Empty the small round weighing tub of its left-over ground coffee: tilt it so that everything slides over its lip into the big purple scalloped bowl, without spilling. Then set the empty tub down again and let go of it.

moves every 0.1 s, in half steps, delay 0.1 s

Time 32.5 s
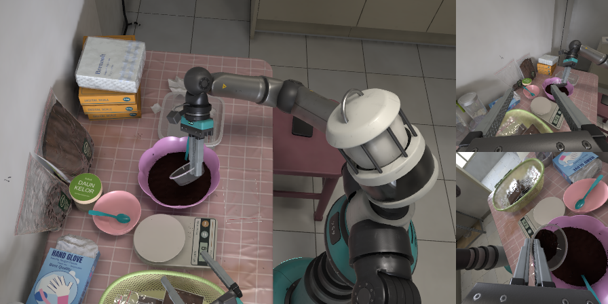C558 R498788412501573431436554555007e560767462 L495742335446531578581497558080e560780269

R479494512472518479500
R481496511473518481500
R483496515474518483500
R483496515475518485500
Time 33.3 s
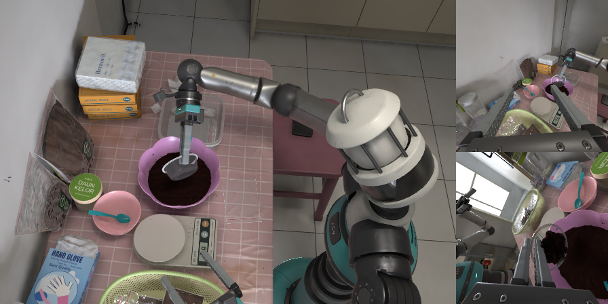C558 R491786418495540409466586539007e559770460 L495743335446531578581497558080e560780269

R488496519475514489500
R490496519473514490500
R490494519472516491500
R492492521472516491500
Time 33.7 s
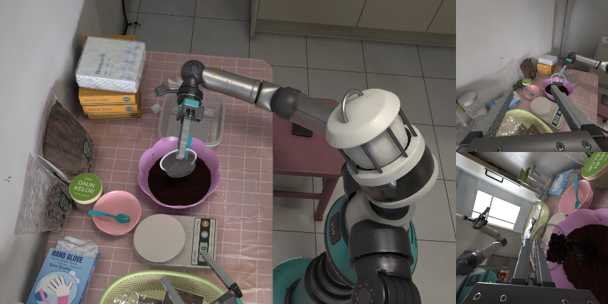C558 R488785423485519403478595522007e560773459 L495743335446531578581497558080e560780269

R493488523473516493500
R494486522473516493500
R497486523473516493500
R497486523472514496500
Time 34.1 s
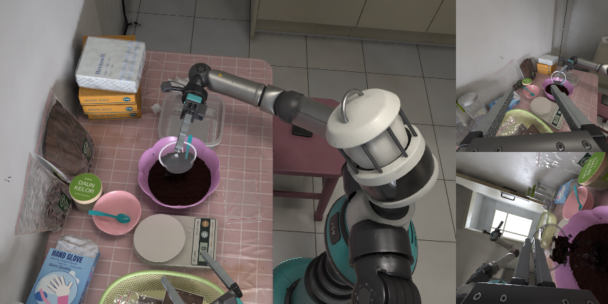C558 R487782427476503403484598507007e563776458 L495743335446531578581497558080e560780269

R499484522472514496500
R499486522472516496500
R502486520471516498500
R502488520471514498500
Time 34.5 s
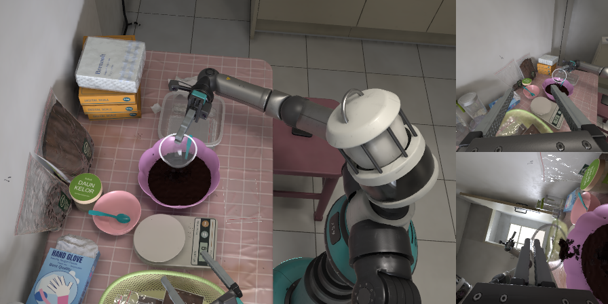C558 R487779432464484408486598488007e568780457 L495743335446531578581497558080e560780269

R504490519474512499500
R502494515478512499500
R502496508488508500500
R502498503496502500500
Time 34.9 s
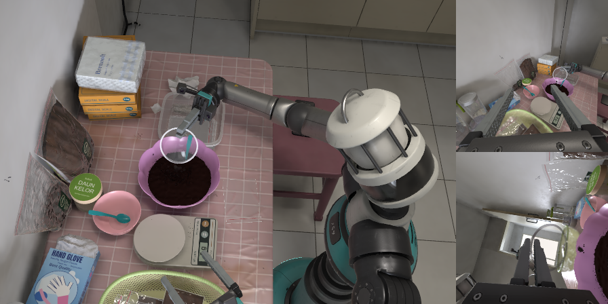C558 R488778435457471415485596474007e572784455 L495743335446531578581497558080e560780269

hold
R499500498
hold
hold
